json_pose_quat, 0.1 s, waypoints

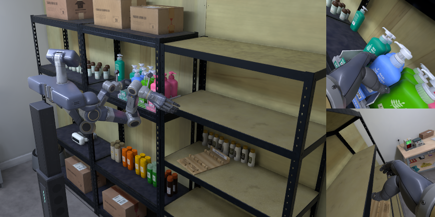R 425 -550 485, 83 -28 -48, -32 -95 0, 77, tips 15 0 124, 21 93 125, 4 92 126, -13 93 122, -27 93 108. L 585 -10 443, 86 -47 -22, -48 -88 0, 92, tips 12 6 124, 20 -98 125, 3 -105 125, -14 -103 121, -28 -101 104. Base. Camera -784 -1785 1139, 63 69 -37, 74 -67 0
{"right": {"position": [0.425, -0.550, 0.485], "rotation": [0.084, 0.850, -0.139, 0.502], "gripper": 0.077, "thumb": [0.015, 0.000, 0.124], "index": [0.021, 0.093, 0.125], "middle": [0.004, 0.092, 0.126], "ring": [-0.013, 0.093, 0.122], "little": [-0.027, 0.093, 0.108]}, "left": {"position": [0.585, -0.010, 0.443], "rotation": [0.155, 0.757, -0.192, 0.605], "gripper": 0.092, "thumb": [0.012, 0.006, 0.124], "index": [0.020, -0.098, 0.125], "middle": [0.003, -0.105, 0.125], "ring": [-0.014, -0.103, 0.121], "little": [-0.028, -0.101, 0.104]}, "base": [0.000, 0.000, 0.000]}

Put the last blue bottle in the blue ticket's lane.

{"right": {"position": [0.424, -0.550, 0.485], "rotation": [0.080, 0.848, -0.138, 0.505], "thumb": [0.016, 0.000, 0.124], "middle": [0.004, 0.093, 0.126], "ring": [-0.013, 0.094, 0.122], "little": [-0.027, 0.095, 0.108]}, "left": {"position": [0.584, -0.010, 0.443], "rotation": [0.154, 0.758, -0.192, 0.604], "gripper": 0.096, "thumb": [0.011, 0.015, 0.121], "index": [0.020, -0.104, 0.123], "middle": [0.003, -0.114, 0.123], "ring": [-0.015, -0.114, 0.118], "little": [-0.029, -0.105, 0.102]}}
